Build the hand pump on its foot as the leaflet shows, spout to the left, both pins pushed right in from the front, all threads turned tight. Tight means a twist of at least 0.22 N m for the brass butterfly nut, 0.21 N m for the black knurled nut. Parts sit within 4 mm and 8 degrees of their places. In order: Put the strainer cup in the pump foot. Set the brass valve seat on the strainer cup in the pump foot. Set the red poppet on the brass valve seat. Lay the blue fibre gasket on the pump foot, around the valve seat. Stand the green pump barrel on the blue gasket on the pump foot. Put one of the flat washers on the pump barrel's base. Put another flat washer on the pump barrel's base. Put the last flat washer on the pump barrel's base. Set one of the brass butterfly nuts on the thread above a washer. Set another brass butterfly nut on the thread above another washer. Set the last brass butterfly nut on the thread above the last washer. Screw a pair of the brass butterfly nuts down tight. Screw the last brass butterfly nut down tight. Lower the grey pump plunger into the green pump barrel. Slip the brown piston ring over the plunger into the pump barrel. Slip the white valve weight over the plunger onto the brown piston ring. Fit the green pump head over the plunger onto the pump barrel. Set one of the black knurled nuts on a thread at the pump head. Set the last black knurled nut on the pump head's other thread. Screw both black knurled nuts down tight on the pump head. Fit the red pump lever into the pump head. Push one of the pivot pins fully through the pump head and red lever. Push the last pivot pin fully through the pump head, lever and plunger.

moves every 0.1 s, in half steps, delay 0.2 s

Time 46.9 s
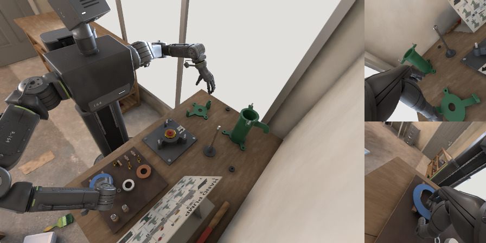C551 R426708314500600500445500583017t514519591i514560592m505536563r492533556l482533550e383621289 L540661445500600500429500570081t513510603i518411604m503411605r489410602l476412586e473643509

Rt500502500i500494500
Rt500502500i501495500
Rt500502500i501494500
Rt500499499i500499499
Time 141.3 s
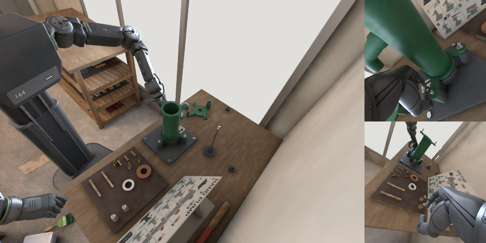C551 R407661287500600500591500541010t514523591i514555592m506537562r492534556l482533550e317592267 L491690409500600500416500554004t514474590i515451591m505462554r492465548l482465544e437615481

hold
L498498499496500500500
L498500499492500502500
L499504502
L499510502
L499510502
hold
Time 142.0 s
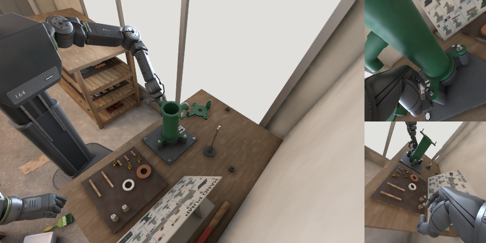C551 R407661287500600500591500541010t514523591i514555592m506537562r492534556l482533550e317592267 L490690408499600497416501554004t514474590i515451591m505462554r492465548l482465544e437615481

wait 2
L497498501
hold
Lt500498499i500502499
Lt501500500i500501500
Lt500501500i500499500
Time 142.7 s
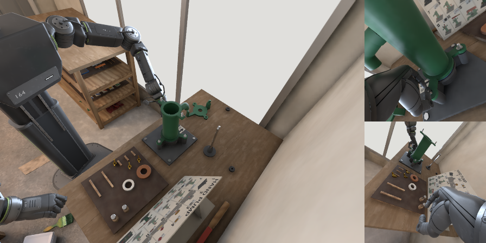C551 R407661287500600500591500541010t514523591i514555592m506537562r492534556l482533550e317592267 L491692408499600497416501554004t514474590i515451591m505462554r492465548l482465544e437615481

Lt500502500i500498500
Lt500503500i500497500
Li500495500m500501503r500501502l500501502
Lt500501500i499496500m500501506r500502503l500502503
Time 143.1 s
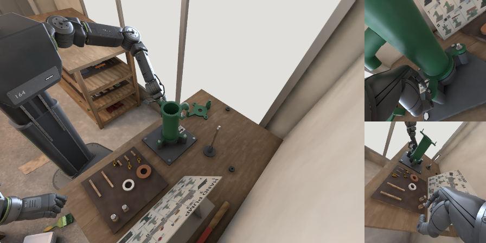C551 R407661287500600500591500541010t514523591i514555592m506537562r492534556l482533550e317592267 L490692408499600497416501554005t515474590i515451592m505462554r492465548l482465544e437615481

Lm500501506r500501505l500501502
Lm500500505l501502503
hold
Lm500500502r500500502l501501502
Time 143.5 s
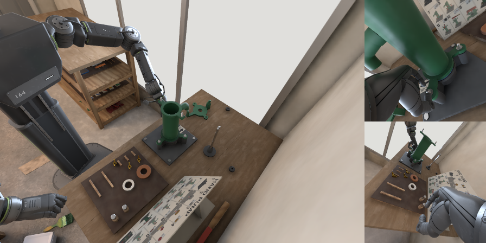C551 R407661287500600500591500541010t514523591i514555592m506537562r492534556l482533550e317592267 L490692408499600497416501554009t515476590i515445592m505464559r492467551l482467546e437615481

Lr500500502l500500501
hold
Ll500500501
hold
L499490502l500499501
L499484502
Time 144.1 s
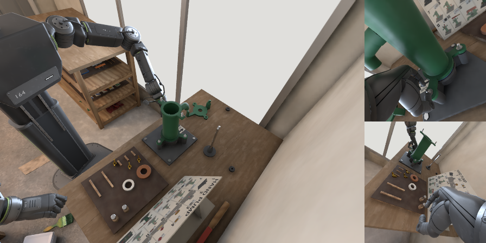C551 R407661287500600500591500541010t514523591i514555592m506537562r492534556l482533550e317592267 L490692408499600497416501554009t515476590i514445592m505464562r492466555l482468549e437615481

L497482501
L497490501
hold
hold
